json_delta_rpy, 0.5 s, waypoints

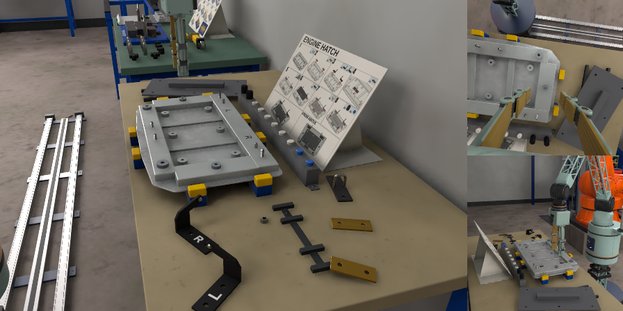R 665 450 181, 0 0 -100, 0 100 0, 82. Camera 468 -841 558, 24 84 -48, 96 -28 0

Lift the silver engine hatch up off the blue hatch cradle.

{"arm": {"position": {"x": 0.1, "y": -0.3, "z": -86.8}, "rotation": {"roll": 0.0, "pitch": -0.1, "yaw": 0.0}}}
